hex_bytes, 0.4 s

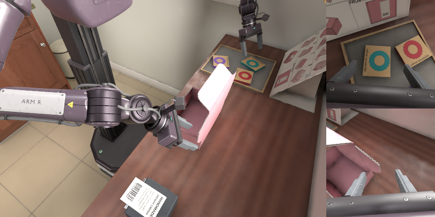R 77 497 307, 71 70 8, 12 -1 -99, 65. L 464 585 884, 29 85 -45, -85 1 -53, 106. Base. Camera 679, -1 77 64, 100 1 0

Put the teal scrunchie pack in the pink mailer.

8008008008008008006857BE7C994C8147D57CE088800800800
